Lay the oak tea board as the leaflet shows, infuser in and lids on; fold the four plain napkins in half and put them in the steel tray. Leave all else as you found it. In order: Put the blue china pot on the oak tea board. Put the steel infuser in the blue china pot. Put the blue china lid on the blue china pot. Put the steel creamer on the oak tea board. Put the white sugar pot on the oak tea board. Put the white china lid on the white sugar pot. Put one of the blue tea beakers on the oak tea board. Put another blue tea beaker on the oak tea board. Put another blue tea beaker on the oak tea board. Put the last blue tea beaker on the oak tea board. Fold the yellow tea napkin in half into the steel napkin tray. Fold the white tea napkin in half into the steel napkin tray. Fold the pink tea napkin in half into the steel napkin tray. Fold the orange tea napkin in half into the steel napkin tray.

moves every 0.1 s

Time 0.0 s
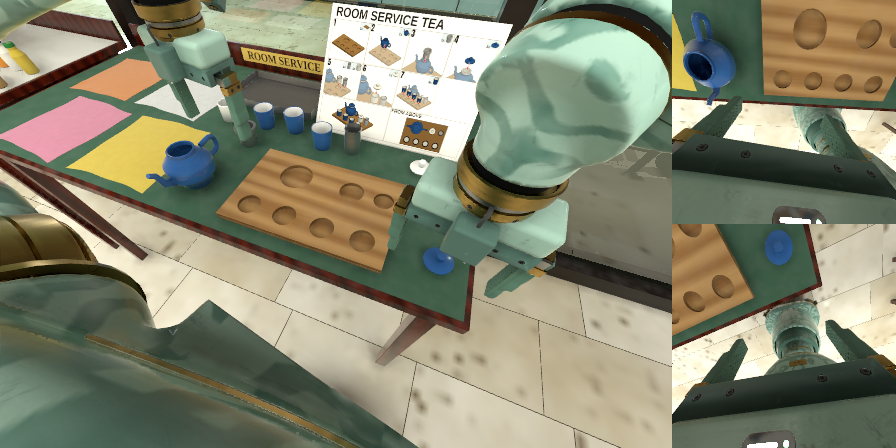C555 R531570284500600501585501448110e597512254 L452561343500600501585500448110e389525312 E531554

hold
E510493
E535477
E566456
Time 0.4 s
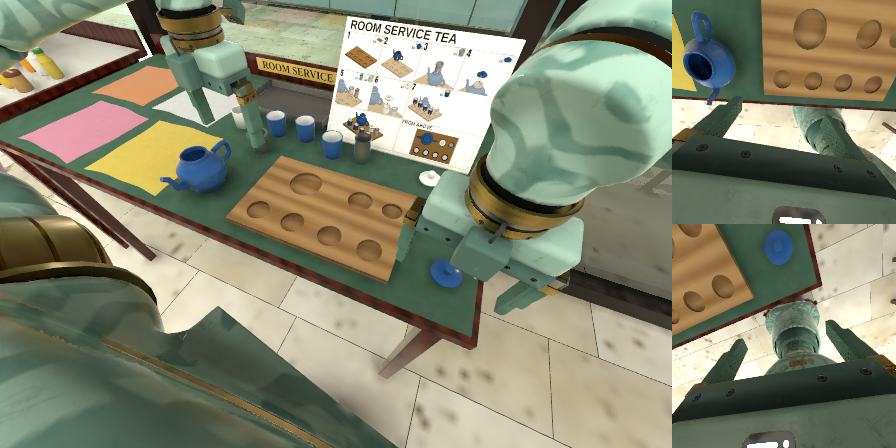C552 R535571281500600501581501442110e598513246 L461562346500600501581500442110e395526320 E536552

E588442
E590441
E568455
hold
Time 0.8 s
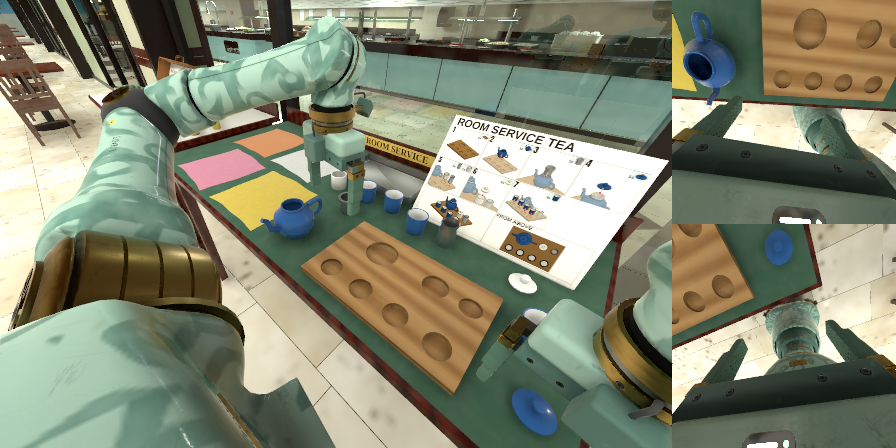C539 R550576263500600501557501418110e598518209 L502567349501600500557500418110e432531347 E555539

hold
hold
hold
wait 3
E491504
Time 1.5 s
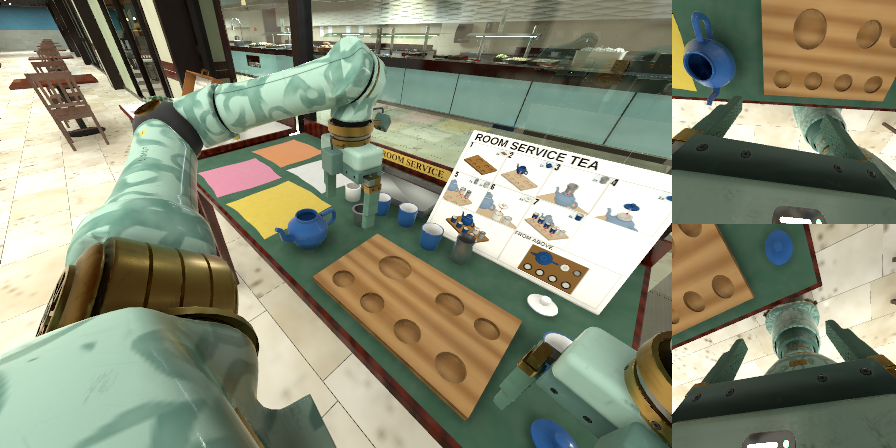C538 R551577261500600501554501416110e597519205 L506567349501600500554500416110e436532349 E557537

E468515
E436529
E402544
E376556
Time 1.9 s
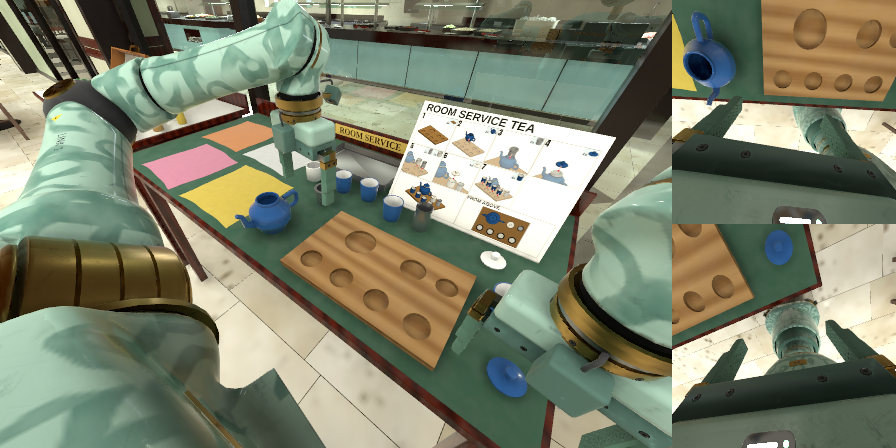C543 R543575272500600501571501429110e600516227 L480565348500600501571500429110e411530333 E545543

E362562
E362562
E377555
E404543
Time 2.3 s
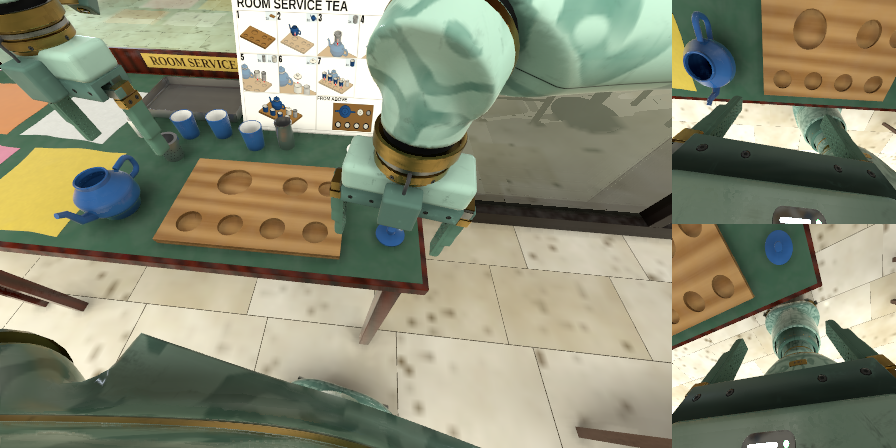C558 R511569292499600500598501479110e584511286 L418560322500600501598500479110e368524272 E512558

E440527
hold
hold
hold
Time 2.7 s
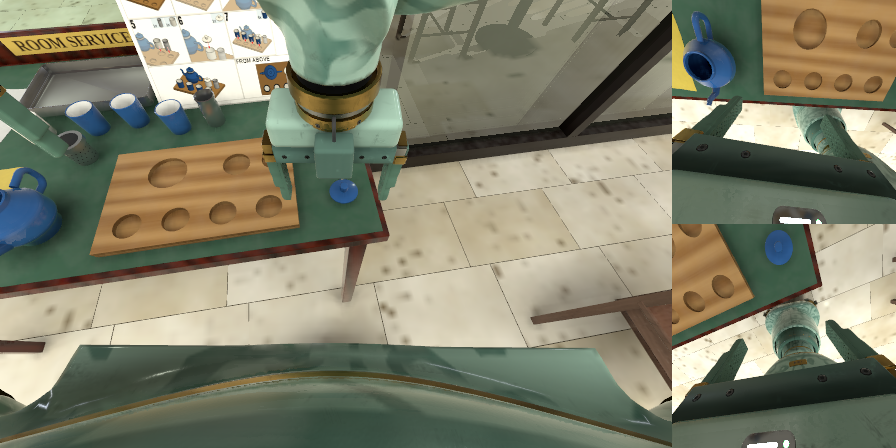C563 R499568295499600500600501499110e571510303 L401558305500600501600500499110e363523246 E500563

hold
hold
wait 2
B502505502
B505515506
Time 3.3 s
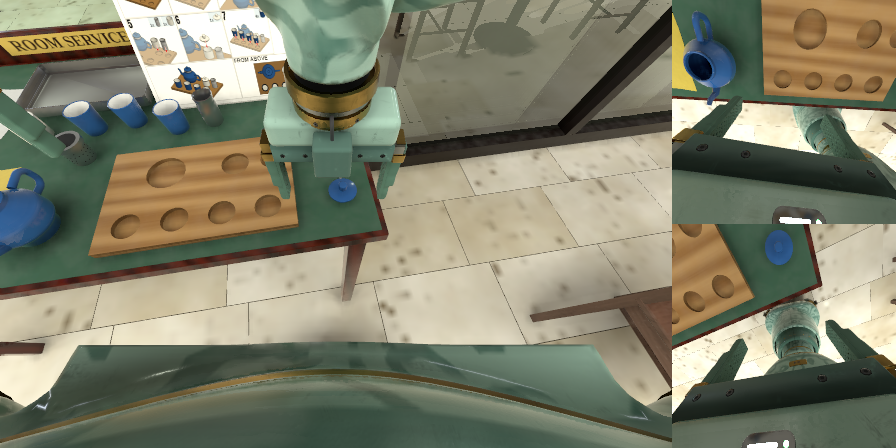C563 R499568295499600500600501500110e570510304 L401558305500600501600500500110e362523246 E500563

R498500500 L498501500 B509528510
B512539515
L497501500 B515548518
B517555521
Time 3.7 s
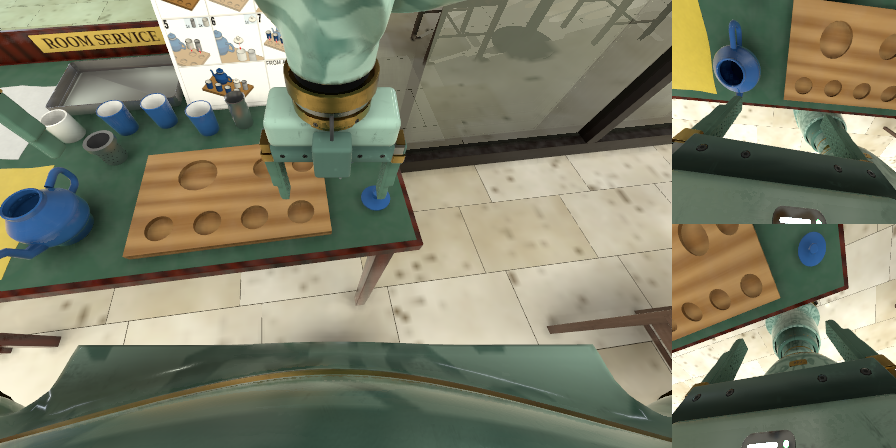C563 R498568295499600500600501500110e567510305 L401558305500600501600500500110e359523245 E500563

B519560523
B519562524
B519562523
B518559522
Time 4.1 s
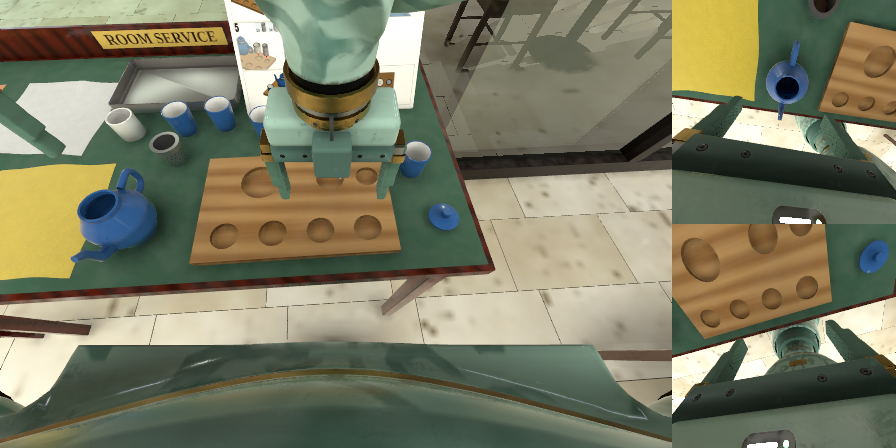C563 R499568295499600500600501500110e571510303 L401558305500600501600500500110e363523245 E500563

B517553520
B514545518
B511536514
B508525510
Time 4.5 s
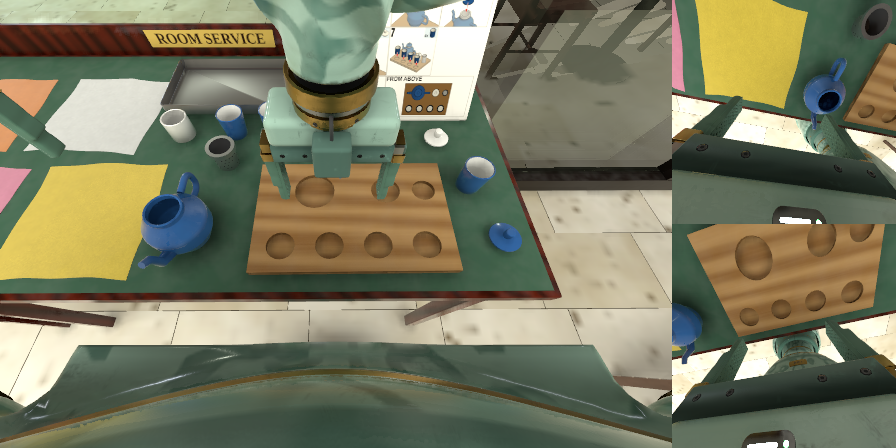C563 R499568295500600500600500500110e569509304 L401558305500600501600500500110e361523245 E500563

B505513505
hold
hold
hold
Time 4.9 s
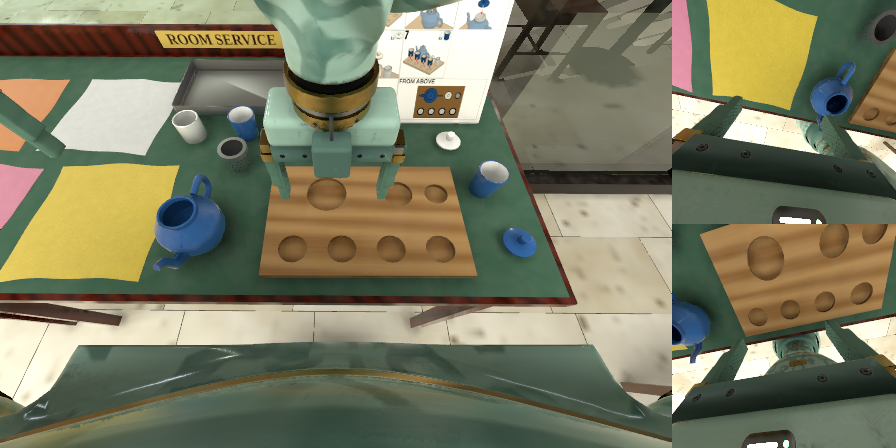C563 R499568295499600500600501500110e571509303 L401558305500600501600500500110e363523245 E500563

hold
hold
hold
hold
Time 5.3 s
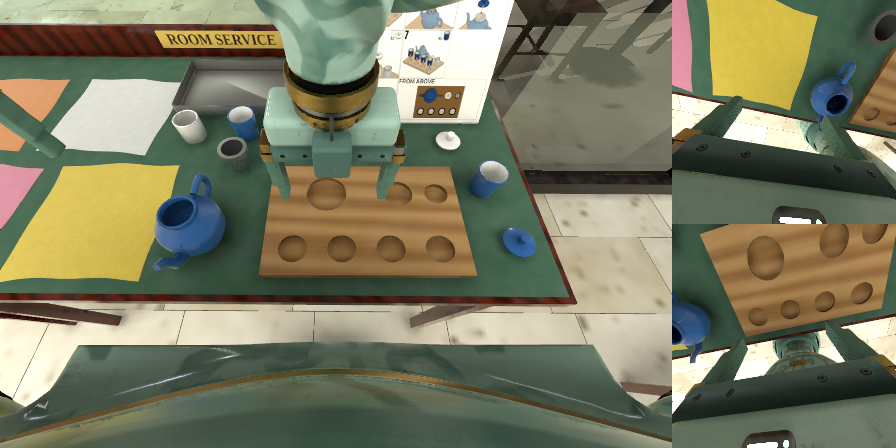C563 R499568295499600500600501500110e571510304 L401558305500600501600500500110e363523245 E500563

hold
R501500500500500500460 L500500500500500500478
R510500500500501500460 L504501499500498500500
R520501500500501500460 L508502498500495500500
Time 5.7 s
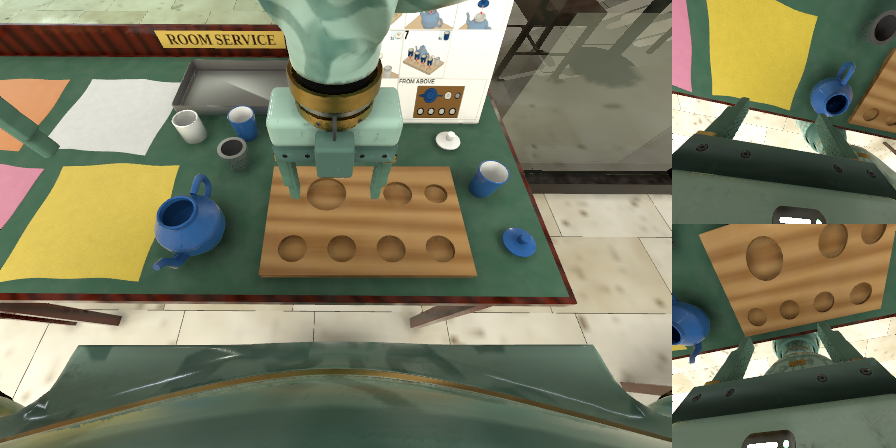C563 R499568295499600500600501500089e572510303 L401558305500600501600500500093e363523246 E500563

R530502500500502500475 L511503498500493500500
R537503500500502500500 L513504498500492500500
R541503500500503500500 L515505498500491500500
R543503500500503499500 L517505498500490500500
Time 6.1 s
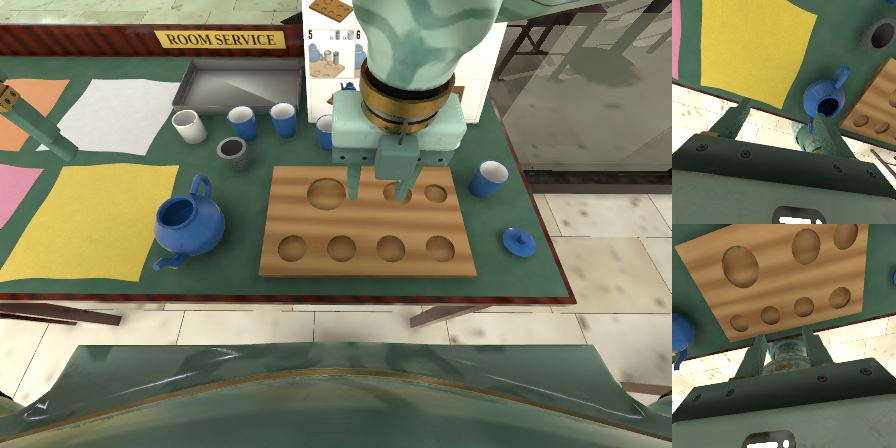C563 R515569295499600501600501496049e588511300 L406560304500600500599500513088e363521247 E500563

R545504500500503499500 L518505498500489500500
R545504501500503499500 L518506498500489500500
R545503501500503500500 L519506497500489500500
R544503500499503499500 L518506498500489500500
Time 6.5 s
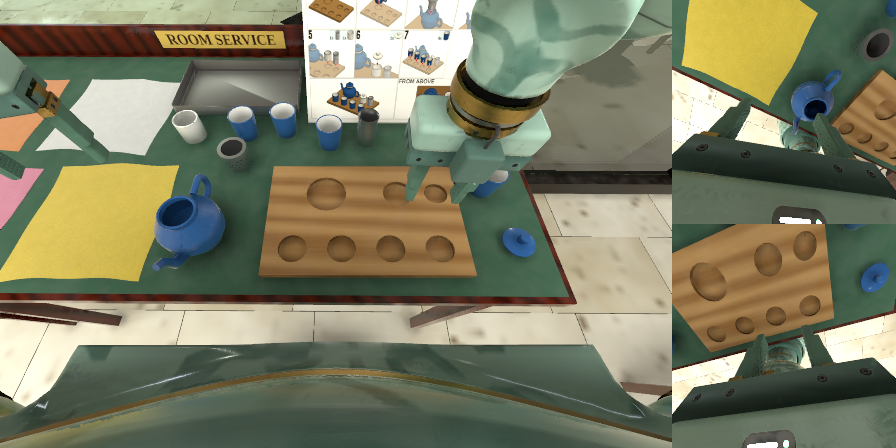C563 R534571296499600501600501492049e606513289 L414563303499600500596500529088e365519251 E500563

R544503500499503499500 L518506498500489500500
R545503501 L518506498500489500500
R545503501500503499500 L518506497500489499500
R545504500500503499500 L518505497500489499500
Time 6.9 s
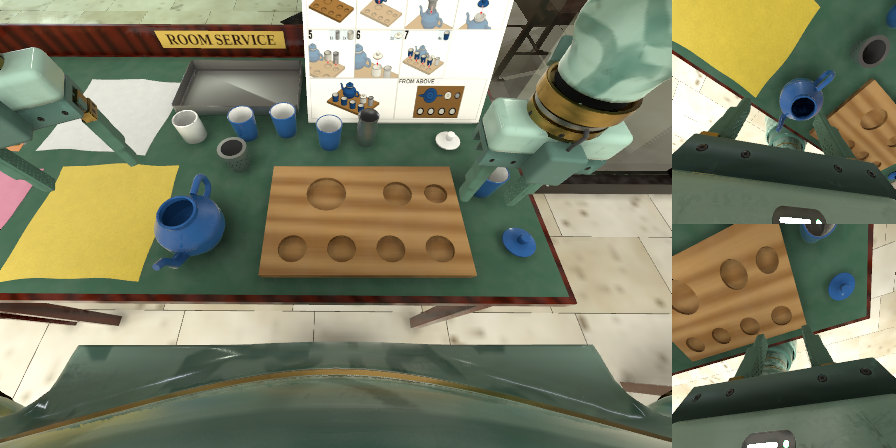C563 R553572296499600500599501488049e622517274 L422566302500600500590500544088e367515255 E500563

R544504500500503499500 L518506497500489500500
R544504501500503499500 L518506498500489500500
R542507501500503499500 L517507498500489500500
R538512500500503499500 L516509498500489500500
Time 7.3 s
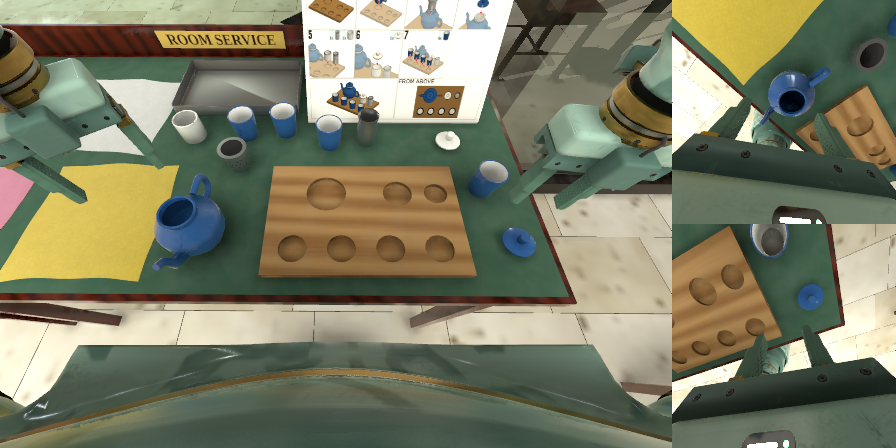C563 R571575296499600500599501484049e632523257 L430569301500600500581500558088e370512261 E500563

R531520500 L513512498500490500500
R525526499 L509515499500492500500
R518528498 L506518499500493500500
R513528498 L505518498501494500500
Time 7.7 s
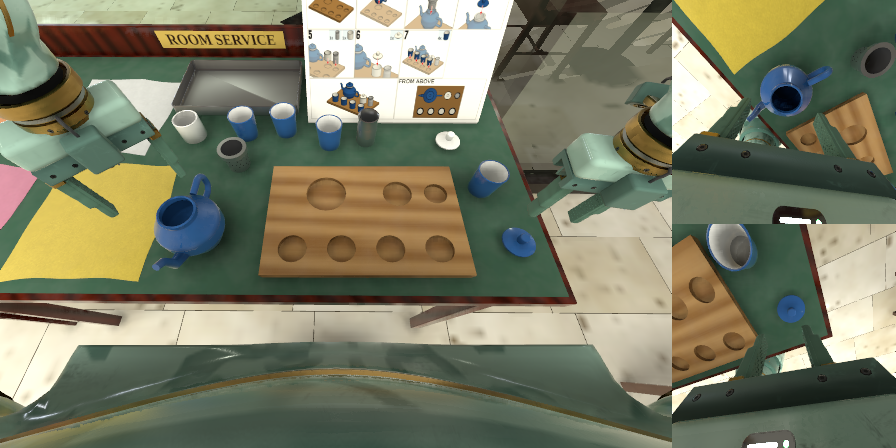C563 R582585296500600500598500482049e636529247 L434575301499600499573501568088e372512265 E500563

R510524498 L504516498501495500500e502502505
R508519498 L503513499500496499500e502502504
R505510499 L502507500e501501502
L500502499500499500500
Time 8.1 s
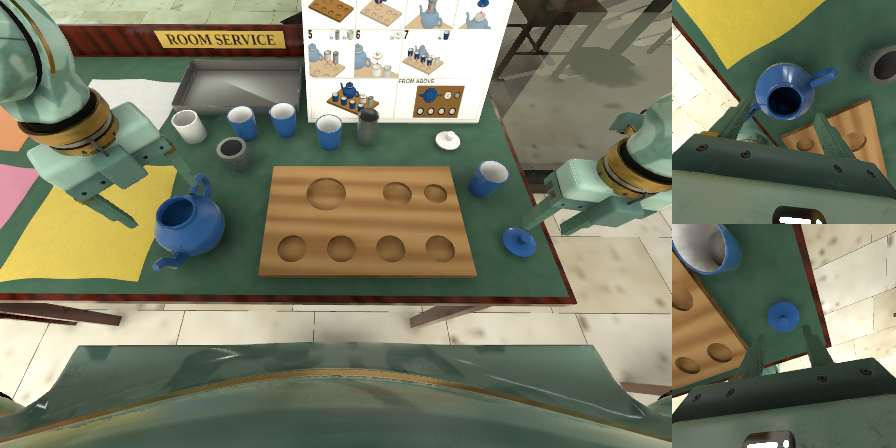C563 R586593295500600500598500482049e637532244 L436581301500600500569500573088e372512267 E500563

hold
hold
L500500500
hold
L500502500500500500491
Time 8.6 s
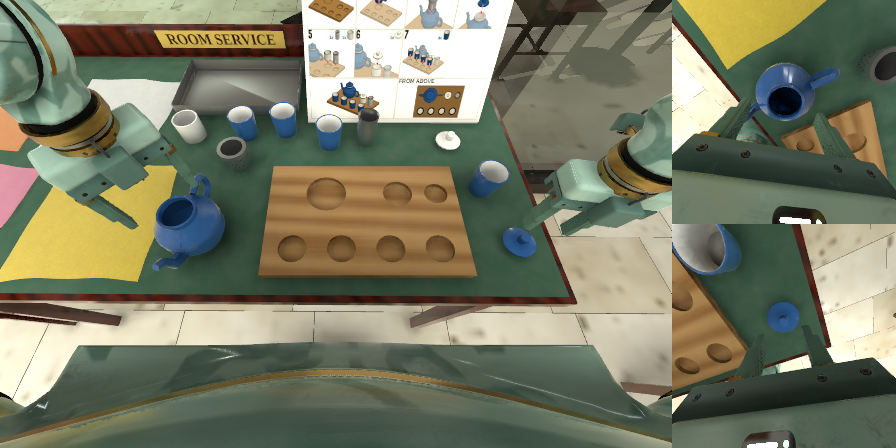C563 R586593295500600500598500482049e637532244 L435581300500600500569500573088e373512267 E500563

L500505500
L500509500
L500511500
L500512500
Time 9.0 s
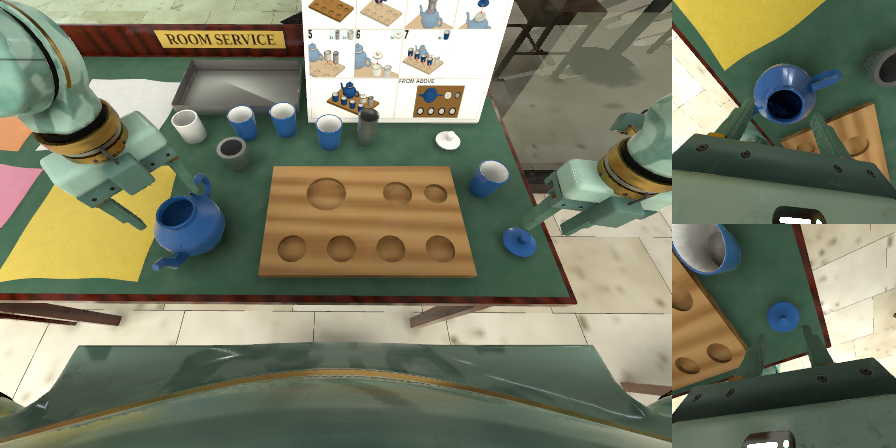C563 R586593295500600500598500482049e637532244 L435585301500600500569500573079e373514268 E500563

L500512500
L500511499
L500510499
L500507500
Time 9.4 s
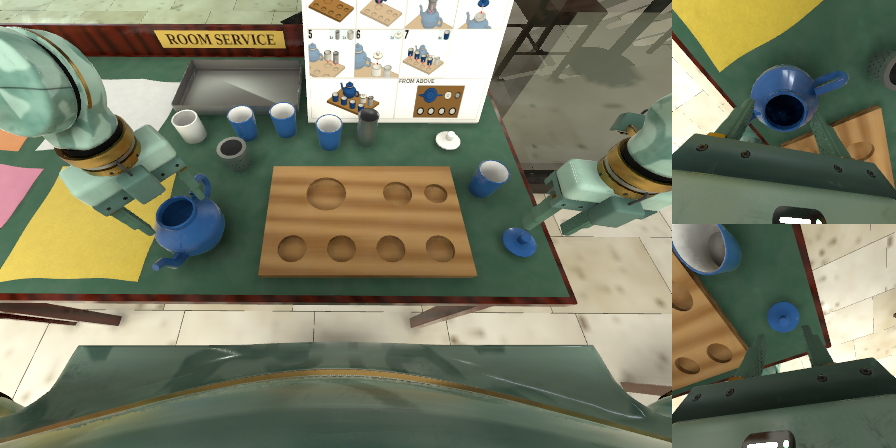C563 R586593295500600500598500482049e637532244 L436589301500600500569500573079e373516269 E500563

hold
hold
hold
hold
L500499499501500500493
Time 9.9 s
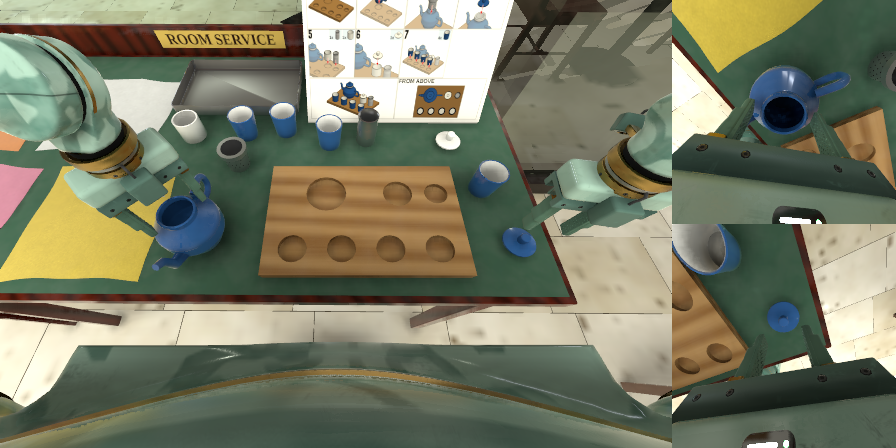C563 R586593295500600500598500482049e637532244 L436590301500600500569500573078e373516269 E500563

hold
L500500500500500500493
L500500500
L500500500500500500493
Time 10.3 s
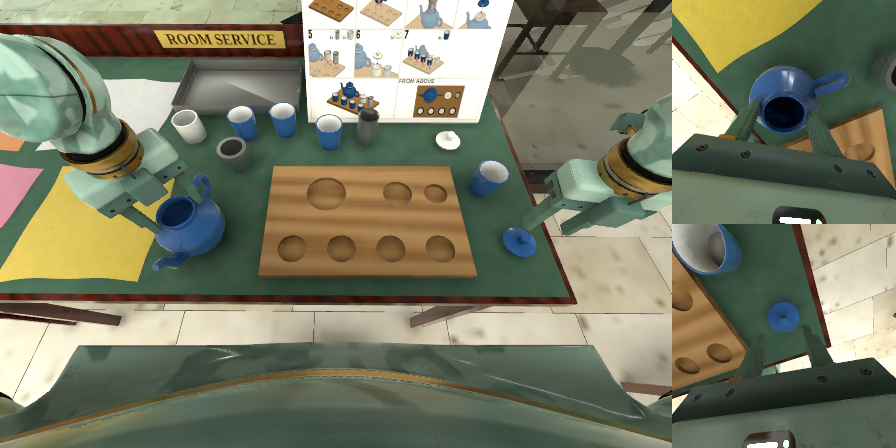C563 R586593295500600500598500482049e637532244 L436590301500600500569500573061e373516269 E500563

hold
L500500499500500500493
hold
hold
L500500499500500500504
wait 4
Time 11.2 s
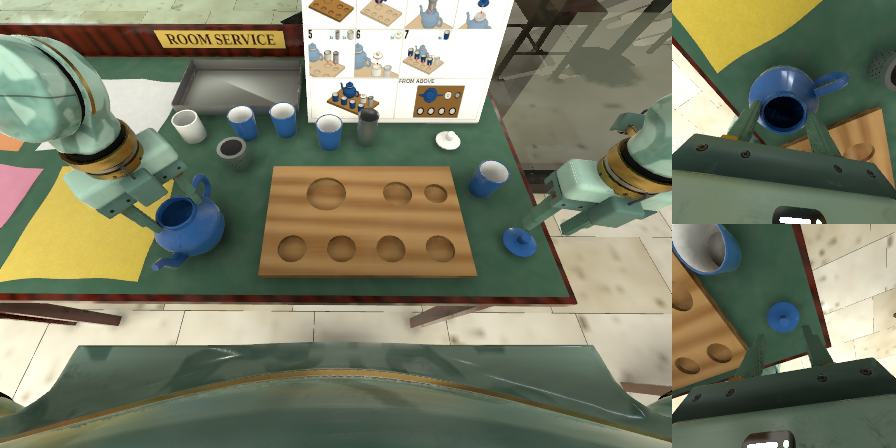C563 R586593295500600500598500482049e637532244 L436590301500600501569500573061e373516269 E500563

L500491499
L500482500
L501473501
R500500499 L502469501
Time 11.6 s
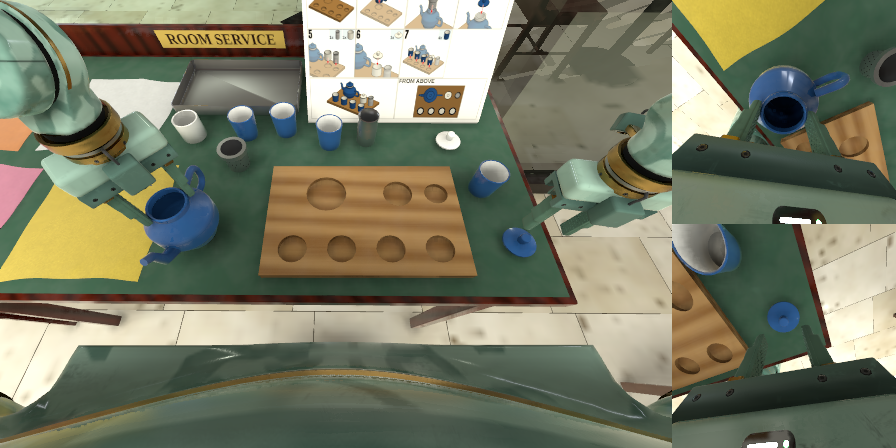C563 R586593295501600500598499482049e637532244 L436582301500600500569500573061e373514268 E500563

L506472502500504500500
L511479504500508500500
L516488506500512500500
L519494508500515500500
